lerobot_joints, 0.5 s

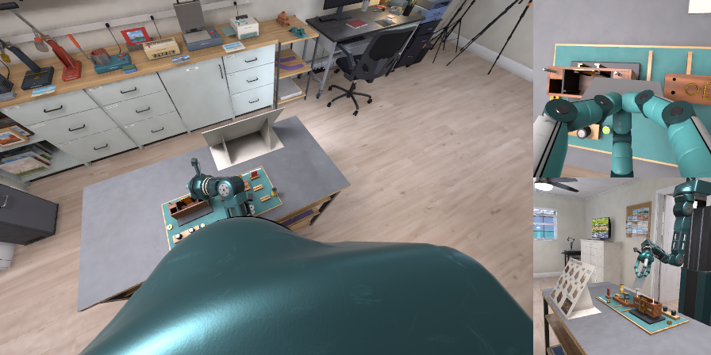R joints 2 -1 121 53 -75 112, 482 114 209, 46 27 -85, -30 -85 -43, 1, tips 0 -8 151, 6 3 152, -9 5 153. Torso joints 841. Base. Camera 91 -24 858, 46 -18 -87, -35 -94 0
{"j1.pos": 1.7, "j2.pos": -0.6, "j3.pos": 120.6, "j4.pos": 53.0, "j5.pos": -74.6, "j6.pos": 112.3, "grip.pos": 0, "thumb_x.pos": 0.0, "thumb_y.pos": -7.9, "thumb_z.pos": 151.1, "index_x.pos": 6.1, "index_y.pos": 3.5, "index_z.pos": 151.9, "middle_x.pos": -9.4, "middle_y.pos": 5.4, "middle_z.pos": 152.9, "t1.pos": 840.6, "forward.pos": 0.0, "left.pos": 0.0, "turn_left.pos": 0.0}

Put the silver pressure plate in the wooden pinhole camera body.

{"j1.pos": -13.2, "j2.pos": 18.7, "j3.pos": 100.2, "j4.pos": 41.8, "j5.pos": -86.6, "j6.pos": 138.1, "grip.pos": 0, "thumb_x.pos": 0.0, "thumb_y.pos": 0.2, "thumb_z.pos": 146.9, "index_x.pos": -6.0, "index_y.pos": -3.0, "index_z.pos": 143.9, "middle_x.pos": 6.0, "middle_y.pos": -3.2, "middle_z.pos": 143.3, "t1.pos": 840.6, "forward.pos": 0.0, "left.pos": 0.0, "turn_left.pos": 0.0}
